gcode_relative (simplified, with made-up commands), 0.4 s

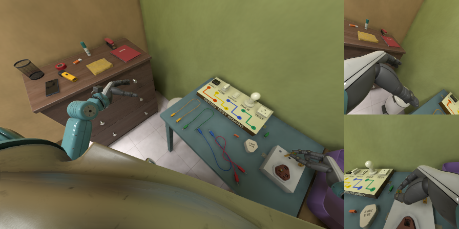R 397 -444 105, 43 66 -62, 84 -54 0, 2, tips 15 35 125, 16 59 125, 7 44 66. L 430 340 219, 68 -63 -39, -65 -76 9, 96, tips 15 12 123, 21 -106 124, 4 -106 125. Base. Camera 109 22 617, 51 17 -84, 32 -95 0

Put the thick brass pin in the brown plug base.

T1 G91 G1 X-44.3 Y-1.1 Z0.3 A0.4 B-0.3 C0.6 S0.0
T1 M100 (middle) 0.1 1.1 -1.4
